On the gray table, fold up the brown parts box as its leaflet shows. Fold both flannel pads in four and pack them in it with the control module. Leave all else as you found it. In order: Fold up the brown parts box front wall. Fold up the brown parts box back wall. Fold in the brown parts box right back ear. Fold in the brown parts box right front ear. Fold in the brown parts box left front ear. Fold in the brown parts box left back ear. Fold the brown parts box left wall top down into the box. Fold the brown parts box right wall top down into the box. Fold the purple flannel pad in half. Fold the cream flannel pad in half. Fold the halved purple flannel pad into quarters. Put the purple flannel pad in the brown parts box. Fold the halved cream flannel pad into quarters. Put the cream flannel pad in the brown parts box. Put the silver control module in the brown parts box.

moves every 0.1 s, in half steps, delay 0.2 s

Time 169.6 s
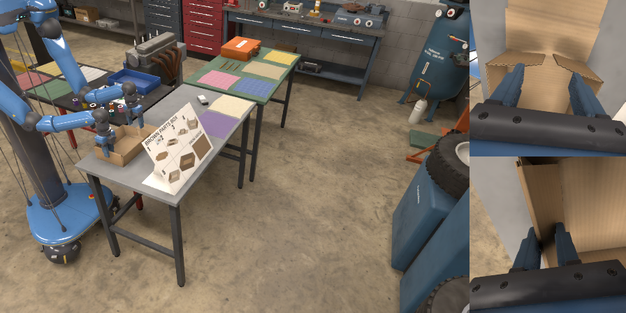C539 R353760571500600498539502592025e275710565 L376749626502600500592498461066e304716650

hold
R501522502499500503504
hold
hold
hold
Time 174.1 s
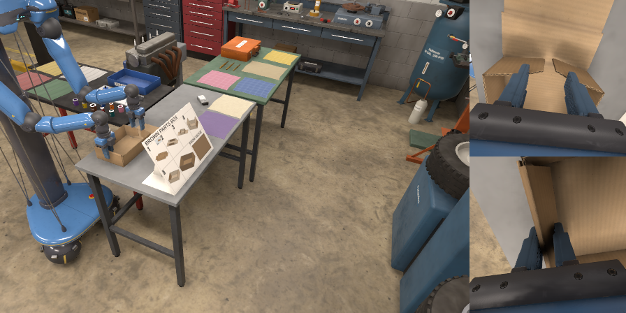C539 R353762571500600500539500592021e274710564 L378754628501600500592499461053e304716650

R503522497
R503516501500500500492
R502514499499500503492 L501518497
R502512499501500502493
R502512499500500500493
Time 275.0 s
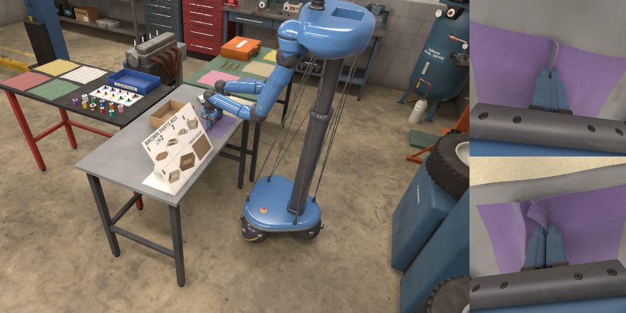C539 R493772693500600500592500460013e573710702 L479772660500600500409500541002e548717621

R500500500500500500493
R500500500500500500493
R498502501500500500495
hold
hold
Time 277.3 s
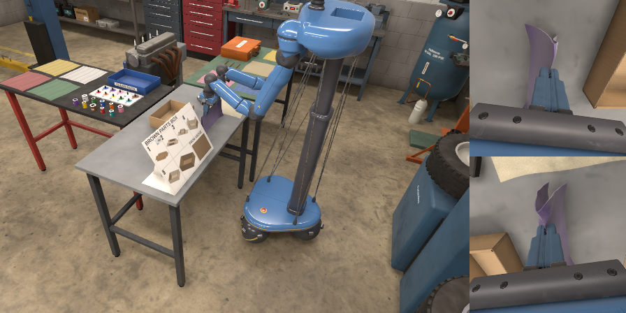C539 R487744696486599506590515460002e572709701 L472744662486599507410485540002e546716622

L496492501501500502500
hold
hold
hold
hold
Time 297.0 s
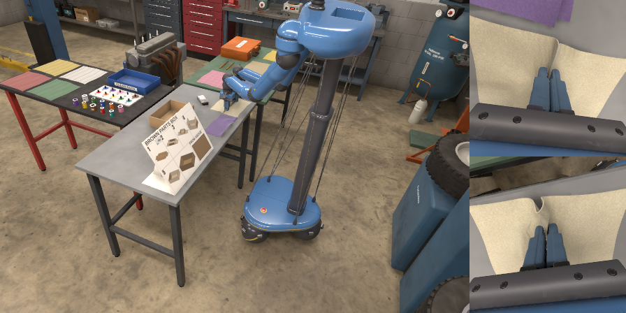C539 R521772755500600500592500460007e592717719 L505772722500600500408500540005e545704654

hold
L501502497
hold
hold
hold
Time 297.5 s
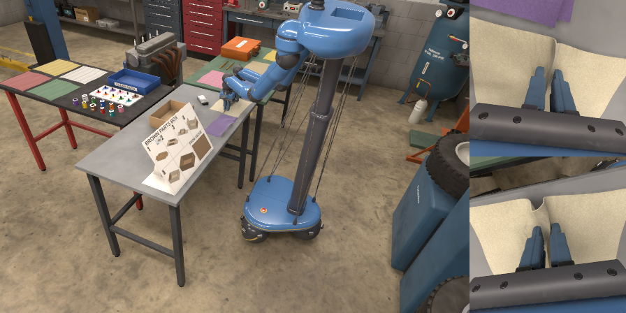C539 R521772755500600500592500460014e592717719 L505772722500600500408500540013e545704654

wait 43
R500500500500500500493 L500502500500500500493
R500500500500500500493 L500502500500500500493
R500500500500500500493 L500502500500500500493
hold
hold
L501502497500500500495
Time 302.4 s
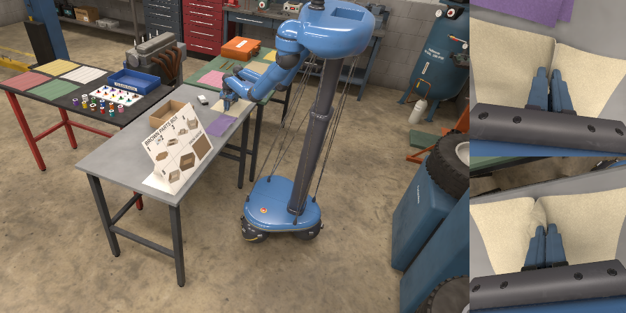C539 R521772755500600500592500460005e592717719 L505772722500600500408500540004e545704654

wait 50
R501500502
hold
hold
R501492502 L500494500
R501482502 L500484500
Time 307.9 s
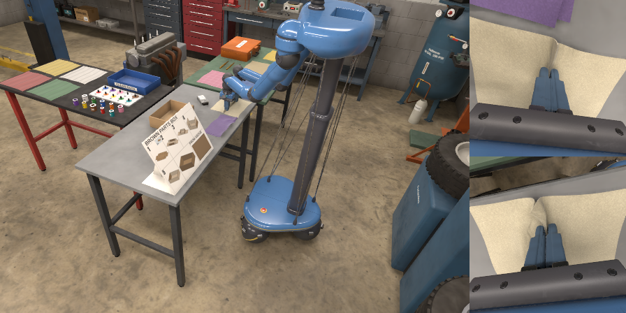C539 R521772755500600500592500460005e592717719 L505772722500600501409500540002e545704653

R498470501501500502495 L498472501500500504500
R498462501501500504500 L497462499502500506500
R496458501502500506500 L498458501502500506500
R496462500502500506500 L496460500502500506500
R497476499501500504500 L498476501
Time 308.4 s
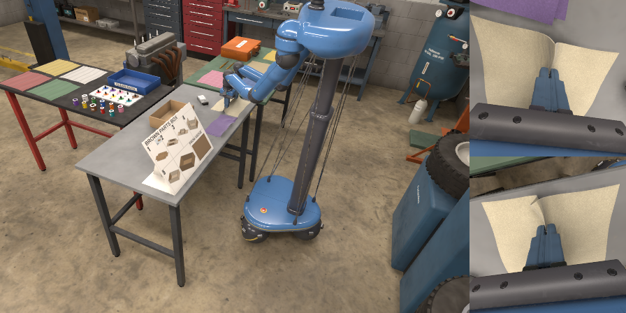C539 R521765756498600501591503460002e592717719 L504765722498600502409497540002e546705652

hold
hold
hold
hold
hold
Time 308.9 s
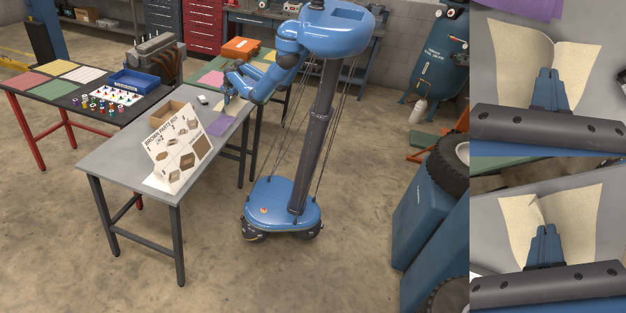C539 R520760756495600502591505460002e593717718 L504761722496600502409495540002e547705652

hold
L500498500
hold
L502498499
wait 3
R494478502501500504500 L494478500501500504500
R487456505503500507500 L488456503503500507500
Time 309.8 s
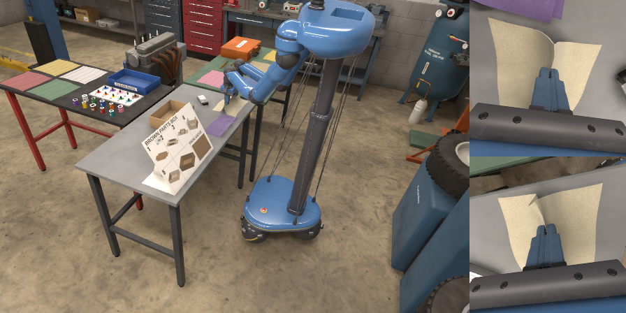C539 R520760756495600502591505460002e593717718 L504761722496600502409495540002e547705652

R483448505504500509500 L488448503504500509500
R483450505503500507500 L488450503504500509500
R483454505503500507500 L484456504503500507500
R483460507503500507500 L481460507503500507500
R482464509502500506500 L481464507503500507500
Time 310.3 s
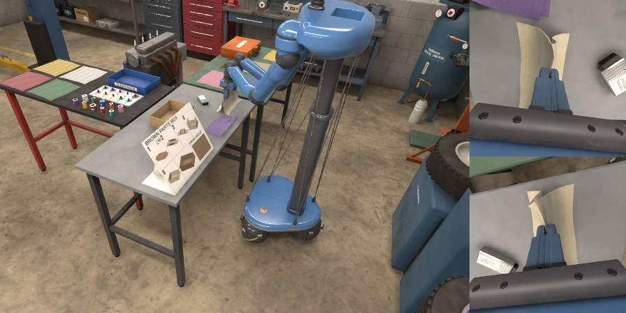C539 R516749757489599505591512460002e591716719 L501749723489599505409488540002e547706652

R482466509502500506500 L483466507502500506500
R489478504 L489478504
R498488501 L496488501
R502498499 L504498499
R506506498503500501500 L506504498501500502500
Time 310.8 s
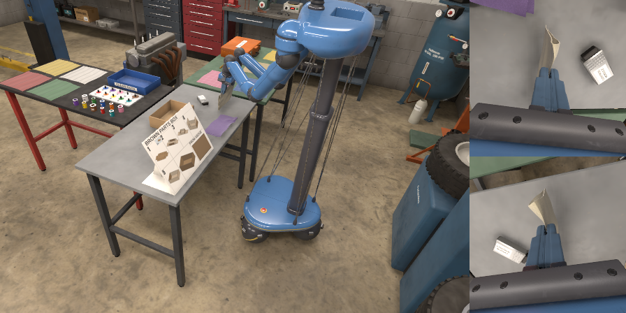C539 R512741759484599506590517460002e587715721 L497741725485599507410483540002e546704654

R511516496504500505500 L511516496502500506500
R514526492504500511500 L517526493504500511500
R522530489504500511500 L522532489505500513500
R526528490504500511500 L525528488504500511500
R526528490504500511500 L526528490504500511500
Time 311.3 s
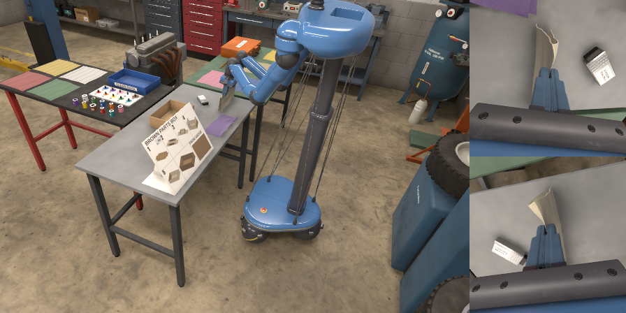C539 R515745757479597509589523461002e592717719 L500745723479597509411477539002e549706651

R525528488504500511500 L526530490504500511500
R527528487504500511500 L526528490506500510500
R528528489505500513500 L527528487506500510500
R528528489505500513500 L529528486505500513500
R529526486507500512500 L527526487505500513500
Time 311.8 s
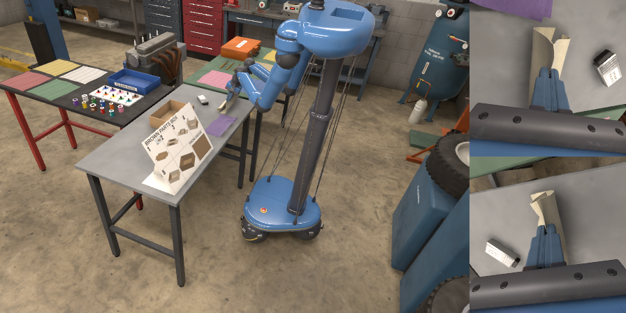C539 R522753754469594513586534462002e607720711 L507753720469594514414466538002e557713642

R529526486507502512500 L528526489505500513500
R527526487505500513500 L528524489505500513500
R526524490505500513500 L527524487505500513500
R526524490505500513500 L525524488504502511500
R523520488504500511500 L523522488506500509500
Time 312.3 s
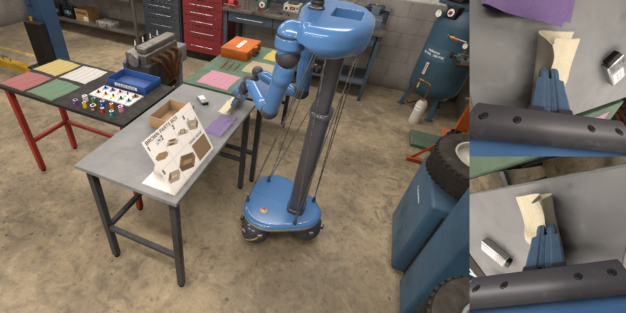C539 R530761751458589519581546464002e622721703 L515760717458589518419454536002e564717632

R522518489504500509500 L522518491506500509500
R520516492504500509500 L520516492504500509500
R520516492503500507500 L520516490503500507500
R523516488502500506500 L524516490502500506500
R525514488501500504518 L524514490502500506518
